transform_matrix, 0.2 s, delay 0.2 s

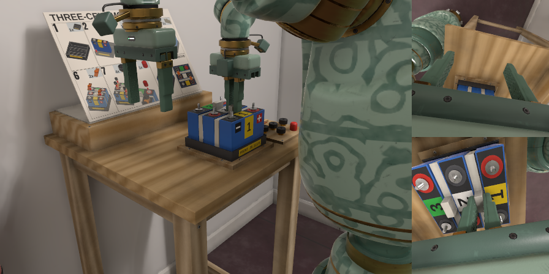R 356 6 115, 0 0 -100, -100 0 0, 11. L 355 255 184, -1 0 -100, 100 0 -1, 80. Base. Camera -107 615 336, 63 -69 -36, -74 -67 -2
right matrix: 0.004 -1.000 0.003 0.356 -1.000 -0.004 0.004 0.006 -0.004 -0.003 -1.000 0.115; gripper: 0.011
left matrix: 0.004 1.000 -0.009 0.355 1.000 -0.004 0.001 0.255 0.001 -0.009 -1.000 0.184; gripper: 0.080
base: 0.000 0.000 0.000

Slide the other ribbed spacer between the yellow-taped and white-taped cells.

right matrix: 0.004 -1.000 0.004 0.356 -1.000 -0.004 0.004 0.006 -0.004 -0.004 -1.000 0.115; gripper: 0.026
